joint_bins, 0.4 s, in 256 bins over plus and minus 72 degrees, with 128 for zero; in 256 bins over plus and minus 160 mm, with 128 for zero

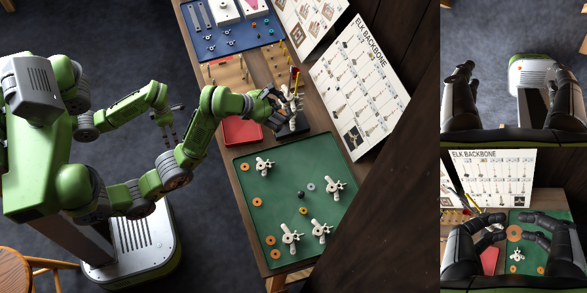R joints -7 44 67 45 43 -129 139, 699 -134 1146, 79 4 -61, 5 -100 -1, 16, tips 18 -18 129, 18 14 128, -18 20 131, -18 -20 131. L joints -3 -62 94 84 111 158 -155, 343 184 716, 0 0 -100, 0 -100 0, 126, tips 18 74 147, 18 -74 147, -18 -74 147, -18 74 147. Torso joints 481. Base. Camera 401 -746 2196, 7 47 -88, 96 -28 -7

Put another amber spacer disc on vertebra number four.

113 169 98 105 103 144 129 32 128 128 128 128 128 128 128 128 128 128 128 128 128 128 129 128 128 128 128 255 128 128 128 128 128 128 128 128 128 128 128 128 127 128 128 128
